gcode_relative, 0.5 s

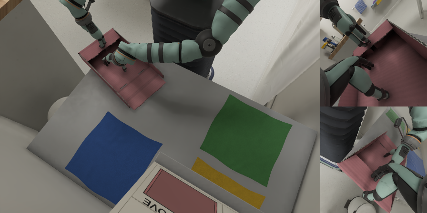R 349 -288 868, -9 -32 -94, 25 91 -34, 40, tips 13 13 104, 18 66 105, 3 65 105. L 400 -165 814, 1 -1 -100, -7 100 -1, 76, tips 14 2 104, 18 -86 105, 3 -86 105. Base. Camera 718 282 1598, -30 -21 -93, -51 86 -3

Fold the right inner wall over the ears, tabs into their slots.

T1 G91 G1 X-1.0 Y-3.0 Z-4.7 A3.8 B-1.4 C-0.1 S41.2
T1 M100 (middle) 0.3 1.1 0.7
T2 G91 G1 X-0.5 Y0.6 Z0.3 A0.0 B0.0 C0.0 S72.8
T2 M100 (middle) -0.2 1.0 -0.1
